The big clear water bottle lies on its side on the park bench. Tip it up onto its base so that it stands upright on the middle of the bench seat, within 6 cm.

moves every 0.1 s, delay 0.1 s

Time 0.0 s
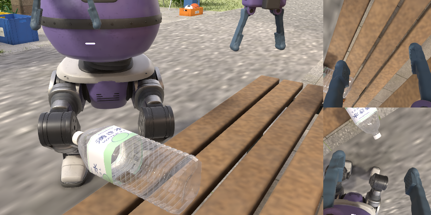C524 R453524402500600500401500484100e377459425 L557540429500600500599500516100e585497503

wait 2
Le504491500
Le506486500
L495501500499499501475e504490500
R498500499 L480507500498497503500e499502499
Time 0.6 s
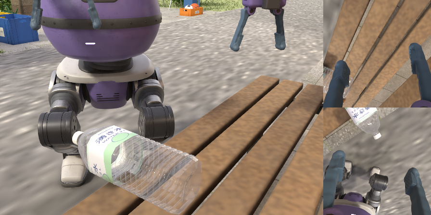C524 R453524402500600500401500484100e377459425 L557540429500600500599500516100e586494503

R496500497 L466512500496496505500e495510498
R493500495 L456515500495495506500e493514498
R491500494 L452516499494493507500e490519497
R490500493 L451517499494493507500e487524498
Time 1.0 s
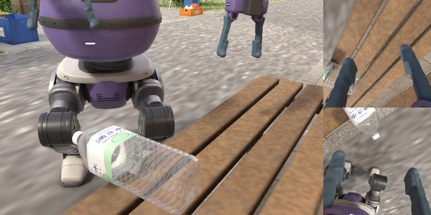C524 R452524400500600500401500484100e376459425 L544545429494600494597507521075e585497502

R490500492 L451517499494493507500
R490500493 L451517498493493508500
R491501494 L452517498493493508500
R494500495 L452517498493492508500
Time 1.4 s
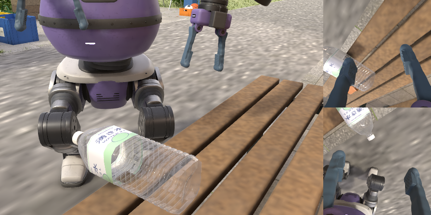C524 R447524397500600500401500485100e373459426 L522552428484597484593520531075e578508501

R496500497 L452517497493492509500
L452517496492491510500
L453517495491491510500
L454518494491490510500
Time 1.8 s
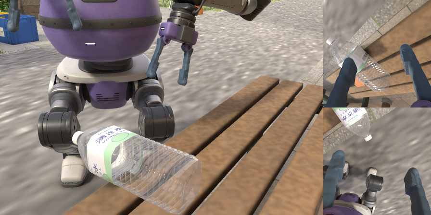C524 R445524396500600500401500485100e372459426 L500560427474592471585536539075e569519501

R500500500 L455517493491490511500
L458516493490490511500
L462516492490489511500e472523514
L466515491491489511500
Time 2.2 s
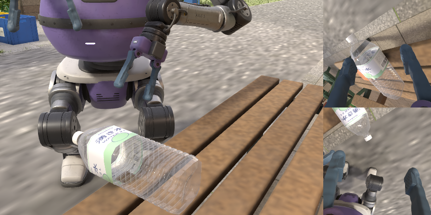C524 R445524396500600500401500484100e372459426 L480567424466582454571555545075e556531505

L470513490490490510500
L474512490490490510500
L478512489490489511500
L483511488490489511500
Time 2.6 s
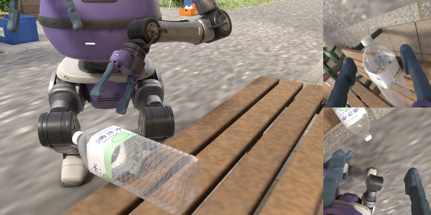C524 R445524396500600500401500484100e372459426 L466573420462568437553572546075e543540512

L487509488491490510500
L491507489492491509500
L495505492494493507500
L498503496497496503500
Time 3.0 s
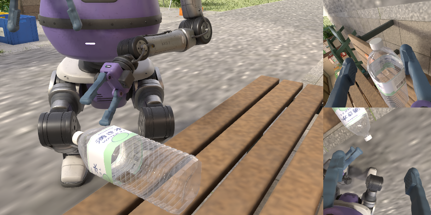C524 R445524396500600500401500485100e372459426 L459577415463553424533584542075e528545521

hold
hold
L501500500500500500500
hold
L499503497
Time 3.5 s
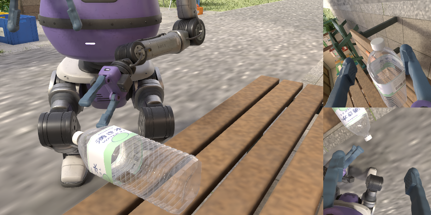C524 R445524396500600500401500485100e372459426 L459578414464549421530586541075e525546523

L493511486
L488517476
L486519472e483498472
L488517475e488496471
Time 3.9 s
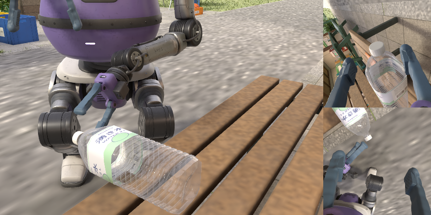C524 R445524396500600500401500485100e372459426 L456582408464549421529586541075e520546518

L492511482e491496479
L495506490500500500460e494498489
L498503495500500500460e497499495
L499501498500500500460
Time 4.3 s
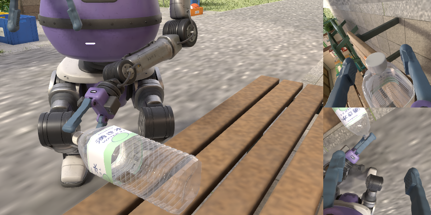C524 R445524396500600500401500484100e372459426 L452588400464549421529587541074e516544509

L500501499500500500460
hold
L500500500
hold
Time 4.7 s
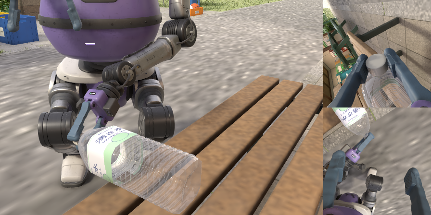C524 R445524396500600500401500484100e372459426 L452588399464549421529587540025e515544508

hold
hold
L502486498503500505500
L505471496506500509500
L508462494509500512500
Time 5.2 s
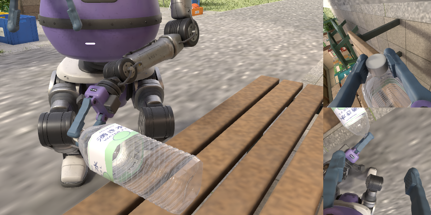C524 R445524396500600500401500485100e372459426 L453584398462550422525587543025e517544507

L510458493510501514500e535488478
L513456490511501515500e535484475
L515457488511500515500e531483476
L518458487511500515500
